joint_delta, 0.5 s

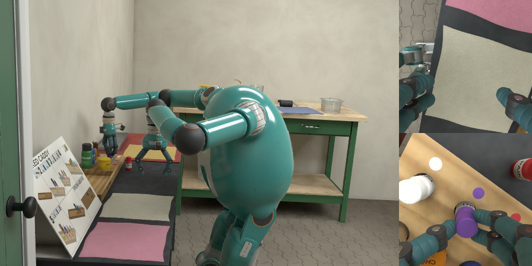R joints 62 73 -51 80 86 -86 -96, 501 -428 873, -3 2 -100, -43 90 3, 13, tips 0 -17 144, 12 16 146, -12 12 145. L joints 78 61 -55 128 -90 98 82, 355 157 960, 1 0 -100, 100 -1 1, 69, tips 0 44 145, 12 -42 146, -12 -42 146. Torso joints 468. Base. Camera 548 1706 1461, -22 -95 -22, -98 21 5

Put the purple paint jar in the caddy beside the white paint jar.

R501501501501501498500505t500497500i500503500m500503500 L501500501500501500500501t500501501i500500500m500500500 B500500500
